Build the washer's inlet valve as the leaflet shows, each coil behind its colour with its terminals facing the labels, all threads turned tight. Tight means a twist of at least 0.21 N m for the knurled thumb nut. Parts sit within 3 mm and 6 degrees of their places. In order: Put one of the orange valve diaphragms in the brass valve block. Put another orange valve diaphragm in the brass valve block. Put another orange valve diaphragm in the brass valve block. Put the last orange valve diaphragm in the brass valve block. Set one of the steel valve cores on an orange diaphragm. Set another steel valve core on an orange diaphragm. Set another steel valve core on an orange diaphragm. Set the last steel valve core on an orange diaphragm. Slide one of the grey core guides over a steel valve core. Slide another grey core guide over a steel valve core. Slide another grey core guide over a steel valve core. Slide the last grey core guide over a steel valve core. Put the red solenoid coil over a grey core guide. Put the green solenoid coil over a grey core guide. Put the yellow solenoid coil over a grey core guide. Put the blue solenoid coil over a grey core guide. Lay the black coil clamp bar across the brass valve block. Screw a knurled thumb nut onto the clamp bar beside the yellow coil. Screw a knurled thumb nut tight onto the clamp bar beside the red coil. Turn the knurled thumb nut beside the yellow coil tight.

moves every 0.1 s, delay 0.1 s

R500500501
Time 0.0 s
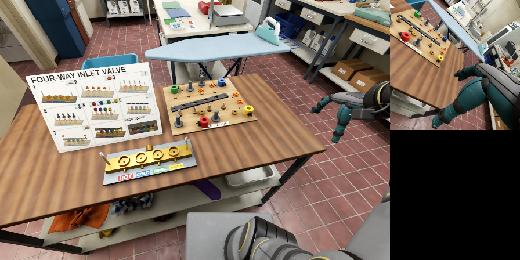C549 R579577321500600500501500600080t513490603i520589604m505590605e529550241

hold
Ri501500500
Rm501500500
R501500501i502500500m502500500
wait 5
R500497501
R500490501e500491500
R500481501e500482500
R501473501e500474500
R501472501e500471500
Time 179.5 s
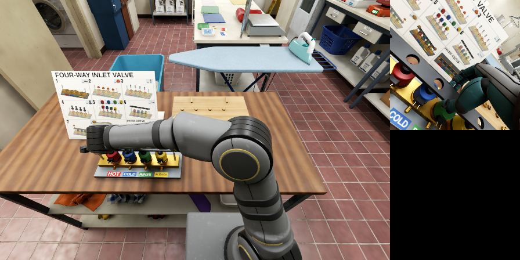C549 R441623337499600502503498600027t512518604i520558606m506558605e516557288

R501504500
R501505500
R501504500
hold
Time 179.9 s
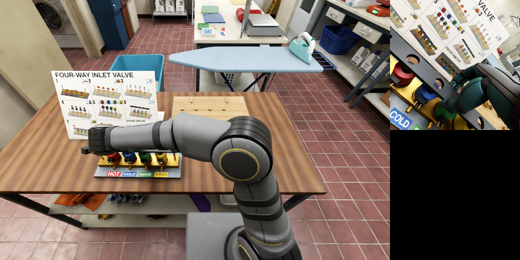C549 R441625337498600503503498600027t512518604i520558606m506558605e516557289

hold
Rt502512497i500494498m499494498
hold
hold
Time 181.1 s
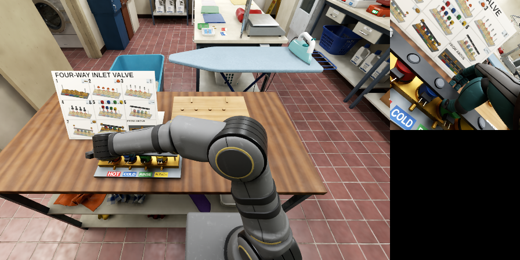C549 R441630337498600503503498600027t513518604i520558605m505558605e515558290

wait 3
Rt501509499i500495499m500496499
Rt500503500i500498500m500499500
Rt500499500i500501500m500501500
Rt500499500i500502500m500501500
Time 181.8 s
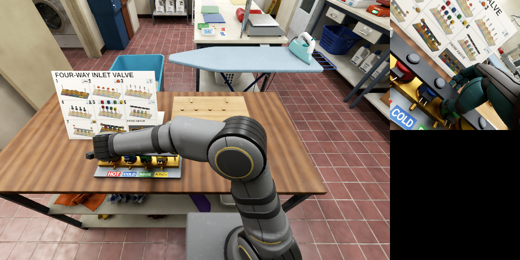C549 R441631337498600503503498600028t513517604i521558605m505558605e515558290

Rt500498500i500502500m500502500
R502497501t500498500i500503500m500503500
R504488502t500495500i500506500m500507500
R509478506500502500500t500493500i500509500m500509500
R525473516500506500500t500495500
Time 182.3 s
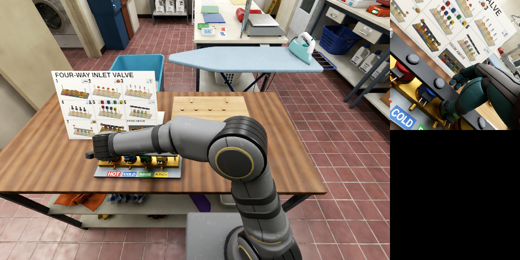C549 R441630337498600503503498600035t512514604i521562605m505562605e515558290

R543474528500510500500
R558485539500514500500i499502500
R567498544500516499500
R570510546500517499500
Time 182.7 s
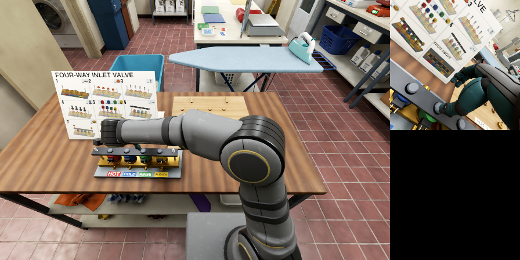C549 R451622344498600503511497599047t512510604i520569605m505569605e521554286

R571518547500518499500e518499506
R571522547500518499500
R571525547500518499500
R570527546500517499500
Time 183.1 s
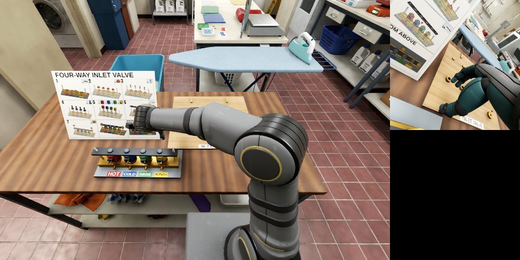C549 R472626358500600503529497596047t512509604i520570605m505569605e526553287

R570529546500517499500
R568530544500517499500
R563529541500516500500
R550528532501513500500
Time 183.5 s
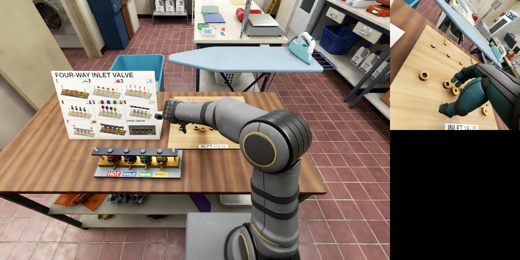C549 R493635372501600502546497589047t512509604i520570605m505569605e530556293

R536526523501509500500
R520519513
hold
R504504502500501500500
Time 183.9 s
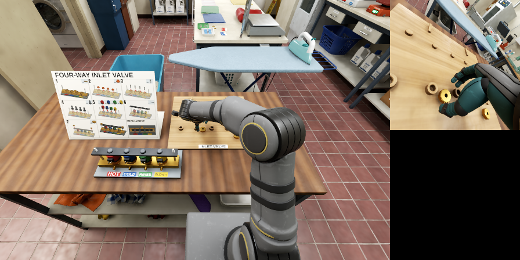C549 R506643380501600503556497583047t512509604i520570605m505569605e531559298

R501501500
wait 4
R500500500
hold
hold
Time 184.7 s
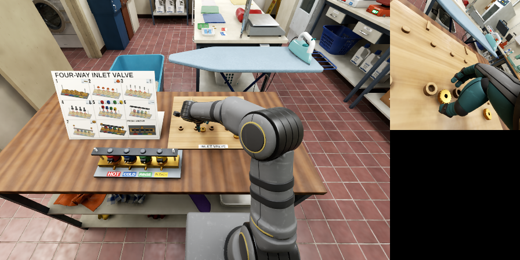C549 R506644381501600503557497582047t512509604i520570605m505569605e531560299

R501506499t500506500i500494500m500494500
R502511499500501499500t500512500i500489500m500489500
R502515499t500512500i500488500m500488500
R501515499t500502500i500499500m500499500
R501511500t501507498i500497499m500496498
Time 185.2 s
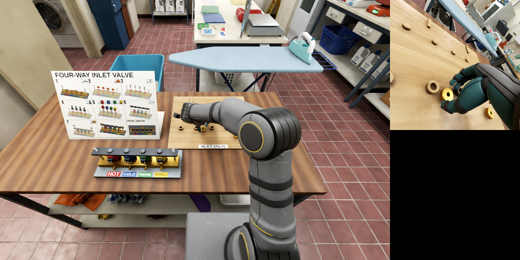C549 R507647380502600503557497582030t512518605i520561605m505561605e531561300

Rt500502500i500496500m500497500
R501502500t500503500i500495500m500495500
Rt500498500i500501500m500501500
Rt501507499i500499500m500499499
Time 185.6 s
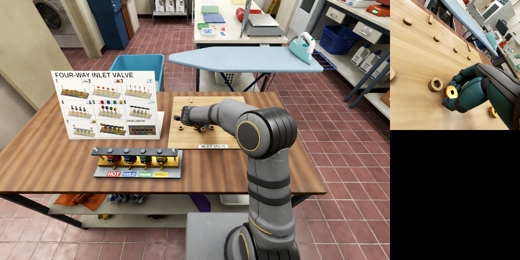C549 R507650380502600503557496582024t513521604i520557605m505558605e530562301

Rt501514496i499496498m500495498
Rt502517495i499493498m500492497
R501497500i499493498
R500487498500498500500t501515496i499491498m500490497
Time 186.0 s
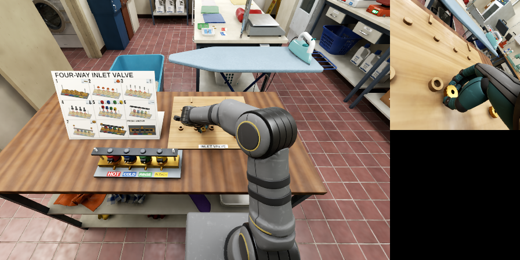C549 R507650380502600503557497582021t513524604i520557605m505558605e530562301

R498475492500494500500
R492468476500482500500
R487467459500470500500t501516495
R481469445500459500500
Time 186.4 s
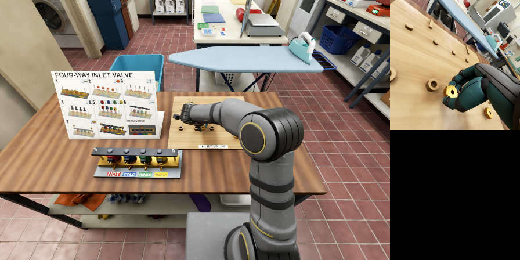C549 R506645378502600503553497585020t513523604i520556605m505557605e531558297

R478471438500454500500
R476472437500454500500
R476473441500455500500
R474471445500456500500
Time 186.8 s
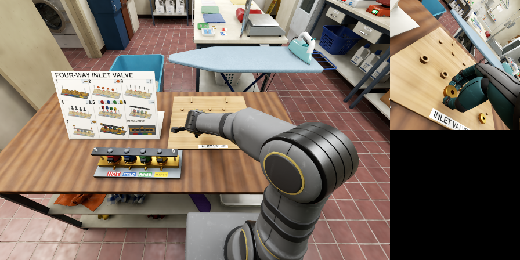C549 R499635361501600503511497599020t513523604i520556605m505557605e533549275

R471467449501455500500
R464463454501454501500
R457462459500453502500t500516495i499493498m499492497
R457471468500458502500
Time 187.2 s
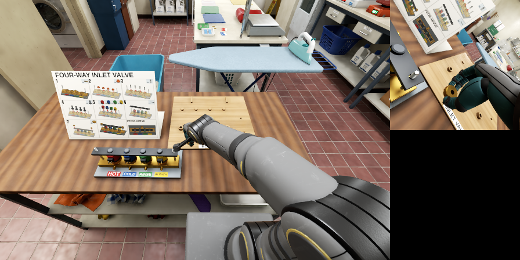C549 R491626345500600504466497594020t513523604i520556605m505557605e534547256

R462487479499466501500
R473498490500478501500
R484504496
R493502499500495501500
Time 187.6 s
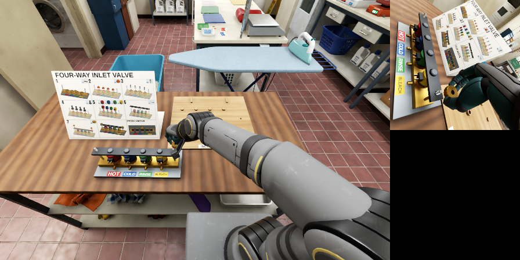C549 R479620336498600503433496574020t512523604i520556605m504557605e538547255

hold
hold
hold
R501500501
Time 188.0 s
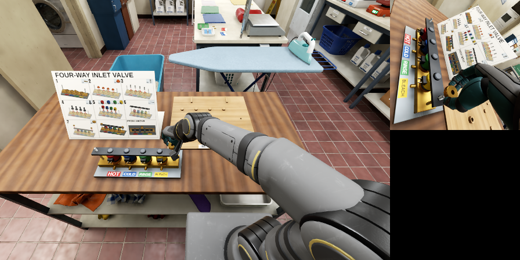C549 R477621336497600503429496571020t512523604i520556605m504557605e538547256

R501501501499500499500
R501503500499500498500
R501506500
R501508500500500498500
R501510500
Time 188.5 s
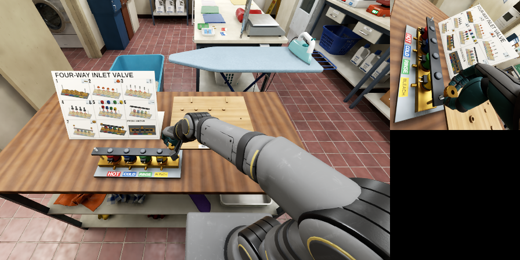C549 R477622336499600503429497571020t512523604i520556605m504557605e537547257

R501511501
R501512501
R501511501500502500500
R501509500500512500500
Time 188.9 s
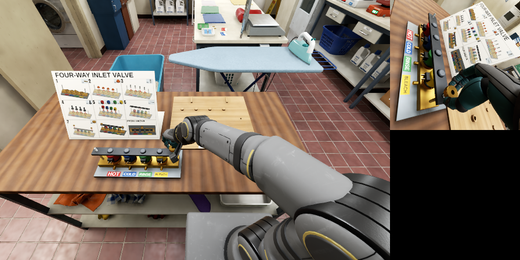C549 R477625336500600503429498571020t512523604i520556605m504557605e536547258

R500505500500525500500
R500502500500536500500
R499500500500544500500
R500500500500548500500t503515495
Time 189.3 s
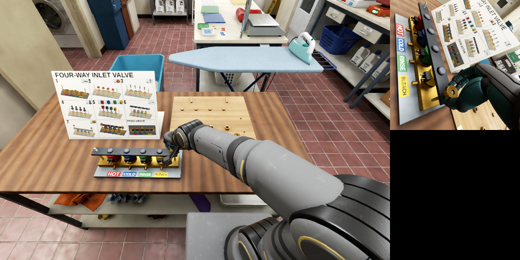C549 R477627336501600502444499583020t511524604i520556605m504557605e535547257

R500500501500552500500
R500500501501555500500
R500499502502557500500t504515496i499492498m501489497
R499499502502552500500
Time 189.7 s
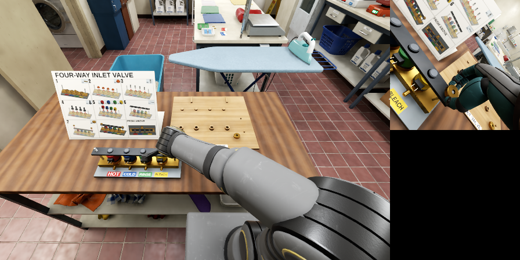C549 R477628336502600500492500600020t511525603i520557605m504558605e530547258

R500499502502537500500
R500499501502521500500
Rt504514496i499494499m499492497
Rt504512496i499495499m499493497
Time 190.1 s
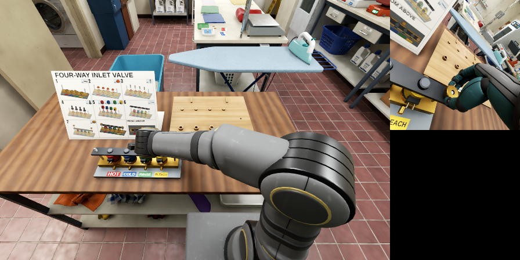C549 R477627336502600501536498593020t511524604i520556605m506557605e530548273

Rt504511497
Rt504510497
Rt502507498i499497499m500496498
R500499501499500500500t500502500i500499500m500499500
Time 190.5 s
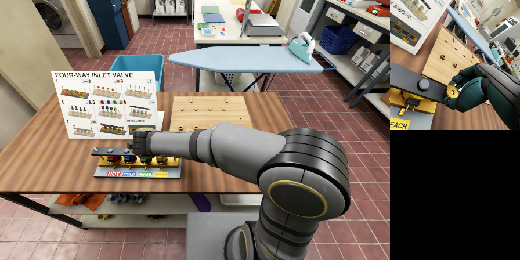C549 R477627336503600502539497592020t512523604i520556605m505557605e530549274

Rt499500500i500501500m500501500
Rt500499500i500501500m500501500
R501499502t500498500i500502500m500502500
R505498509501500500500t500498500i500503500m500502500
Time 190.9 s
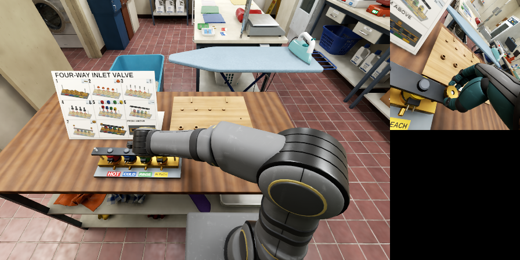C549 R477627336503600501539498592024t511522604i520558605m505559605e530549275

R507498514t501493500i500506500m500507500
R504498516502497500500t501493500m500505500
R499499516502494500500t501496500i500504500m501503500
R496499515503492500500t501501500
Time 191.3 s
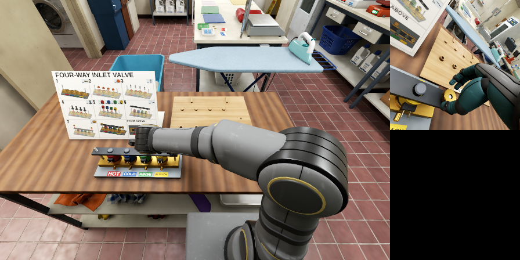C549 R478627339503600502538497592039t512512605i520563605m505564605e531549275

R497499515503491501500t502505500
R501499514503491501500t503508500
R506500513502491500500t502511500
R510500510502491500500t500513499
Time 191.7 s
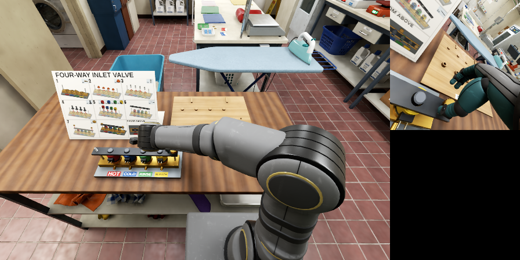C549 R476627343502600505530495595046t514505605i520564605m506564605e531549276

R513500507501490500500t497513499
R515500502500490500500t493512499
R515500498500490500500t492510499
R513500493500490499500
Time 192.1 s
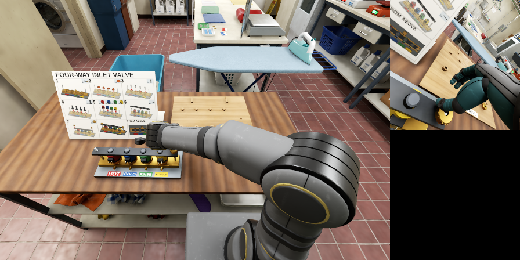C549 R478626345500600506521494598036t524515604i520564605m506564605e532548271

R508500489500490500500t488499500
R501501488500490499500t488494501
R496501488500490500500t489490501
R491501489500490500500t493486502
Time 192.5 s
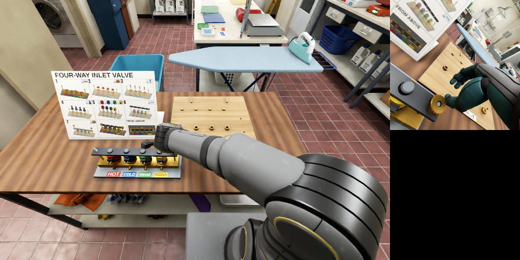C549 R481626343500600507511493599024t512527602i520564605m506564605e530547263

R488501492500490500500t497485502
R485501496500490500500t501485502
R485501501500490500500t505488502
R485500506500490500500t509493501
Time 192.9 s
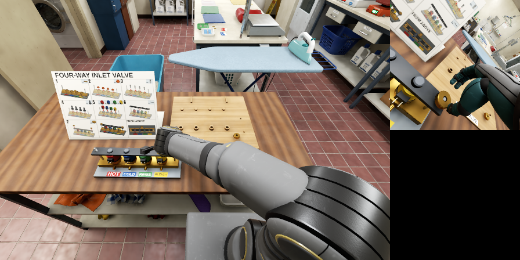C549 R478627340500600507501493600037t500514603i520564605m506564605e529547260

R488500509500491500500t512498502
R493500512500491500500t515504502
R498500513500491501500t514510501
R504500513500491500500t510515501
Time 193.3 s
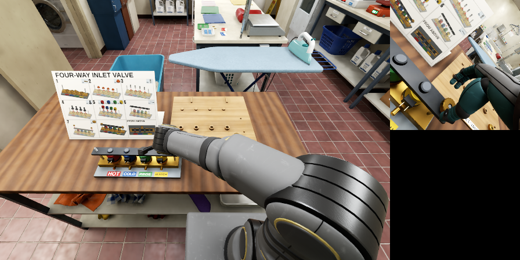C549 R474627342500600506491494599052t508499604i520564605m506564605e530547264

R508500511500490500500t504517500
R512501507500490500500t500517499
R514500503500490500500t495514499
R515500498500490500500t491513499
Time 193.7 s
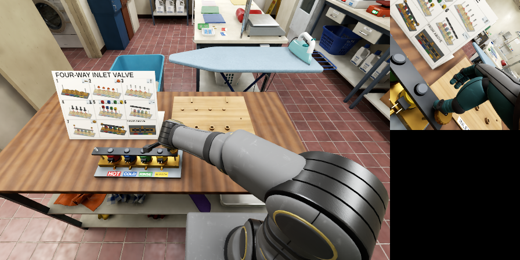C549 R475627345498600506481494598042t526509604i520564605m506564605e531547264

R513500495500491500500t486509500
R509500491500490500500t485501501
R503501488500490500500t486493502
R497501487500490500500t487487502
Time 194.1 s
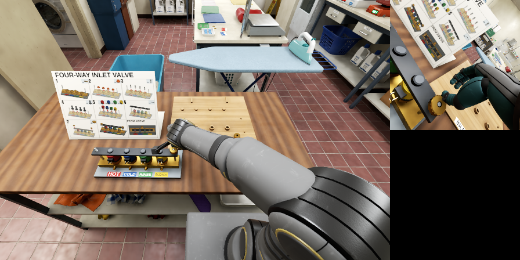C549 R478627344497600506472493596021t520530601i520564605m506564605e530547259

R493501487500490500500t489481503
R489501489500490500500t494477503
R486501492500490500500t499475503
R484502496500490500500t503476503
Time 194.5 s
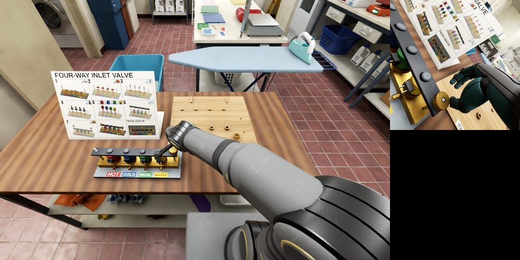C549 R476627341497600506463493593024t502528601i520564605m506564605e530547257

R485502501500491500500t509480502
R488503506500491500500t514488502
R493502510500491500500t518498503
R498501512500491501500t521505503
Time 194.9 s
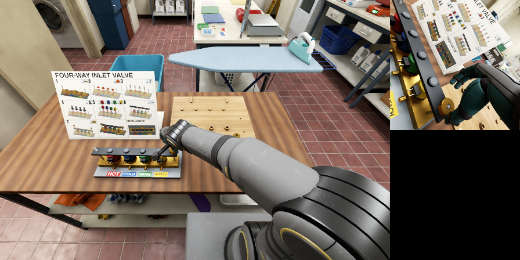C549 R472627341497600506453493588052t498500602i520564605m506564605e531547261

R502501512500491501500t519512502
R506501511500491501500t512518501
R510501508500490500500t504521500
R512500504500490500500t497523500
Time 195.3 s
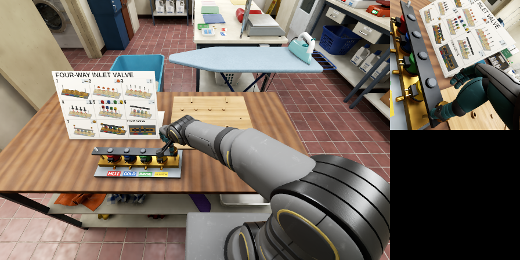C549 R472627343496600505445494584055t525496604i520564605m506564605e532547264

R512500501501490500500t493523500
R510500497501490500500t487523499
R507500494501490501500t483522499
R503499493501490501500t481520499
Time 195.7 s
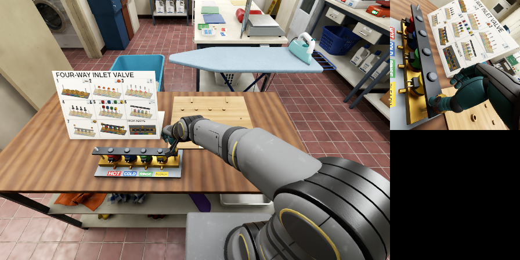C549 R475627343496600504437494578043t534508603i520564605m506564605e533547263

R501500491500491500500t479517499
R505501491499493499500t479514498
R509503491498496497500t480512498
R510503495498498498500t481509498
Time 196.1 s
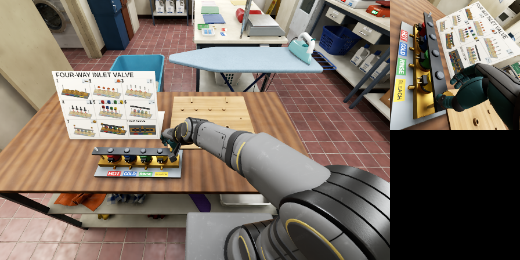C549 R475627339496600504431494572033t525519603i520564605m506564605e534547260

Rt483508498
Rt487506498
Rt493504499
Rt498501500
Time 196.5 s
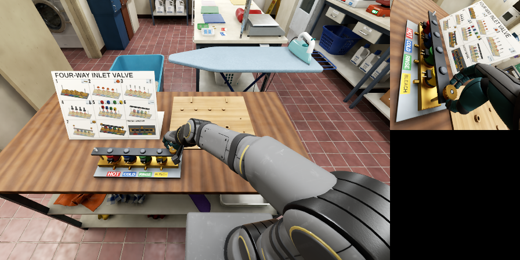C549 R477628337497600502429496571029t505523603i520564605m506564605e534547258

Rt500498500
R499499501t504496501
R494498505t503495501
R489496507t508493502
R486497505501500501500t508493502
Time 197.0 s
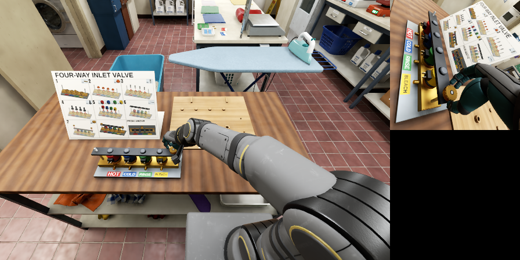C549 R477628337497600502429497571031t504520603i520564605m506564605e534547259

R485497502t510496501
R485499500t511501501
R486499503501500502500t510506500
R489499508502500502500t507509500
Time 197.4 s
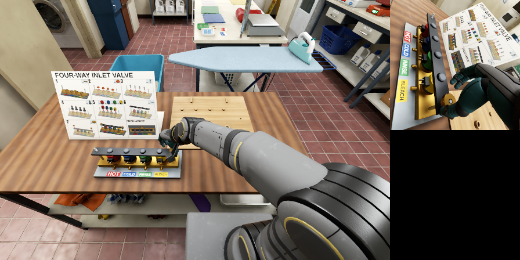C549 R473627338497600503429496570045t511506605i520564605m506564605e533547261

R493499512t503509499
R498500514t499508499
R504500514t497506499
R509500513t495504500
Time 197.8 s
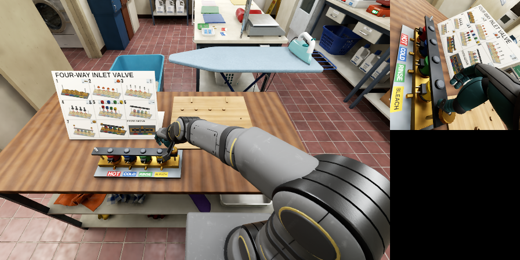C549 R470627340495600504429494570037t520514604i520564605m506564605e532547264

R513500510t493501500
R516501505t492498501
R516501500t490493501
R514501494t488489502
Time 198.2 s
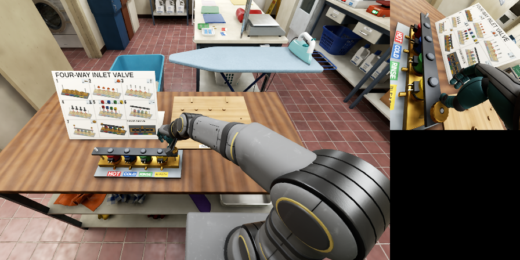C549 R472627343495600505430493571027t521525603i520564605m506564605e533547265

R511502489t488484502
R506502486t490479502
R500502484t495477502
R494502486t501479502
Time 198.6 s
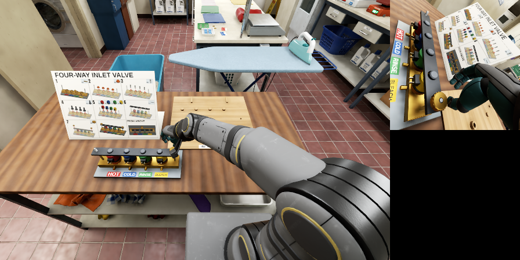C549 R475627341495600505430493571027t506524602i520564605m506564605e533547262

R490501487t506486501
R492500486t508494501
R498500487t508501501
R509502493498500498500t505509500
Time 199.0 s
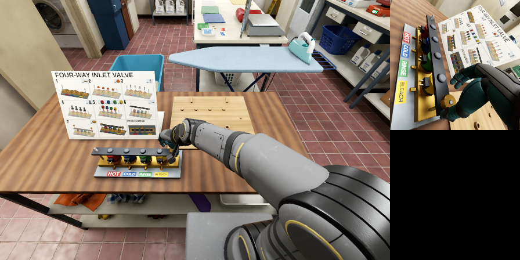C549 R473627337495600505429493570049t507503604i520564605m506564605e533547260

R517503500497500497500t503511500
R516503504
R511502503
hold
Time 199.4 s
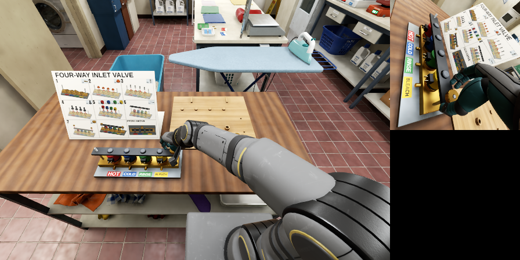C549 R476628336497600503429496570040t513512605i520564605m506564605e534547258

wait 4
R501500501
R501500502
hold
hold
